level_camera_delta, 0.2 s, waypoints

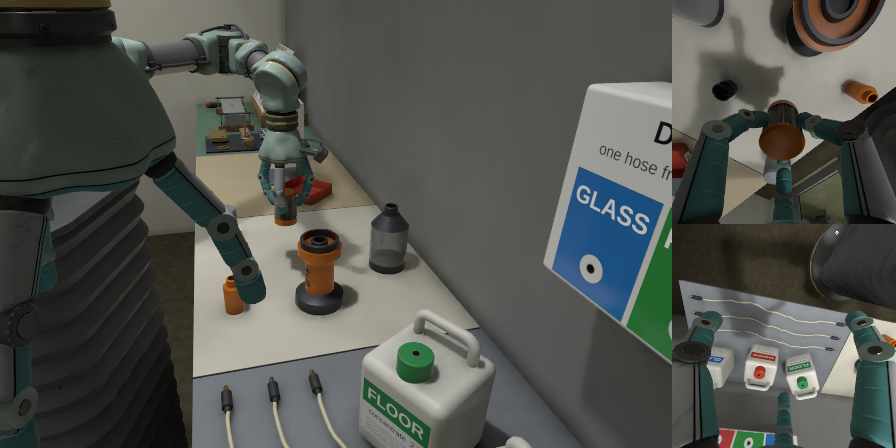R -126 166 212, 0 100 0, 7 0 100, 142, tips 0 -82 147, 71 41 147, -71 41 147. L -96 365 838, 0 100 0, -7 0 -100, 37, tips 0 25 146, 24 -14 146, -23 -14 146. Base. Camera 526, 1 44 90, 100 -2 0

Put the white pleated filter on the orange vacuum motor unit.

R500500500500500500500 L528466458500500500485t500477489i472518484m528516484 B500500500
